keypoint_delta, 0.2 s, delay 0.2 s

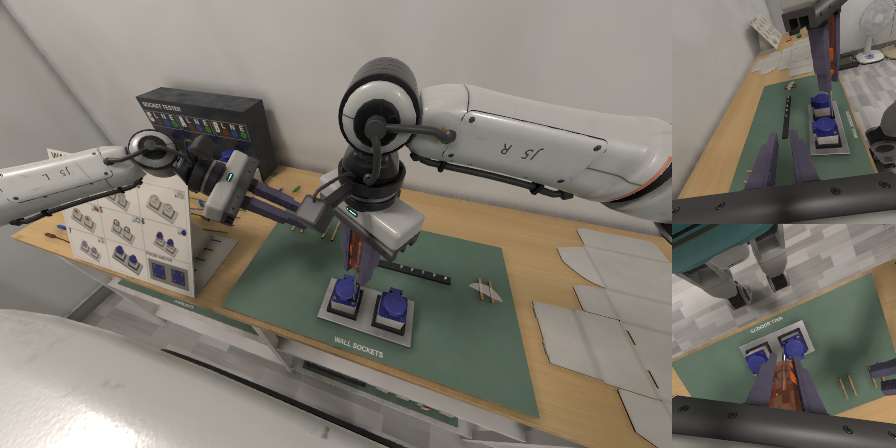R 37 331 200, 0 100 0, -64 0 77, 25. L -67 329 322, 83 55 0, -12 19 -97, 20. Base. Camera 545, 0 74 68, 100 0 0

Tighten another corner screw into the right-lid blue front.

R502506497468501516529501487 L500501501500499499500499499 B500500500
